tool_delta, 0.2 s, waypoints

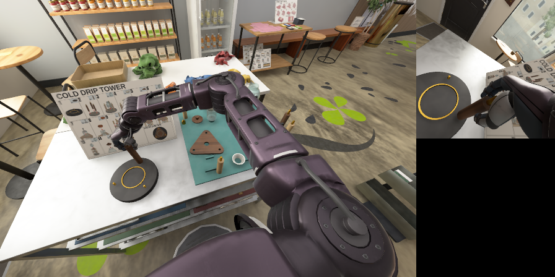R -303 440 304, 2 100 0, -100 2 9, 30, tips 12 18 104, 20 61 105, 6 61 105, -8 34 49, -18 34 45. Base. Head -28 52. Camera 1397, 0 78 62, 100 0 0

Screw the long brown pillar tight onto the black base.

R501501499499499419499t501502500i500498500m500498500r500500506l501499504 B500500500
